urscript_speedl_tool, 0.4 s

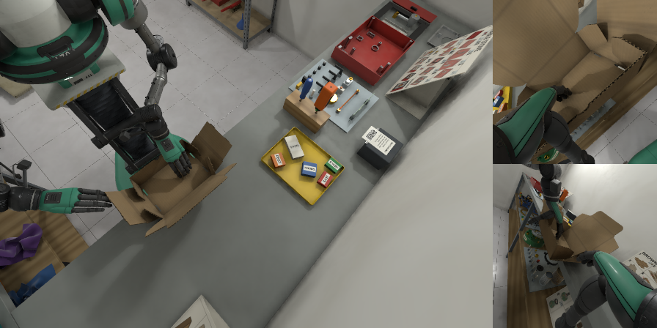R -464 778 176, 35 94 3, 93 -35 8, 96, tips 15 -21 119, 21 112 121, 4 114 121, -13 115 117, -29 111 97. L -242 837 349, -6 100 8, -57 -10 81, 96, tips 15 23 117, 21 -117 118, 4 -117 118, -12 -118 115, -28 -114 95. Base. Camera 1673, 5 92 38, 100 -6 0

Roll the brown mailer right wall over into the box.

speedl(in_tool([-0.002, 0.050, -0.019, 0.00, 0.06, -0.19]), a=5) # right
rq_move(17) # right
set_thumb([0.000, 0.028, 0.009]) # right
set_index([-0.002, -0.019, 0.007]) # right
set_middle([0.000, -0.026, 0.004]) # right
set_ring([0.000, -0.029, 0.003]) # right
set_little([0.002, -0.014, 0.010]) # right
speedl(in_tool([0.001, -0.016, -0.008, 0.00, 0.00, -0.01]), a=5) # left
rq_move(0) # left
set_thumb([-0.001, -0.009, 0.004]) # left
set_index([0.000, 0.024, 0.010]) # left
set_middle([-0.001, 0.029, 0.010]) # left
set_ring([0.000, 0.020, 0.007]) # left
set_little([0.000, 0.019, 0.015]) # left
set_base([0.000, 0.000, 0.000])
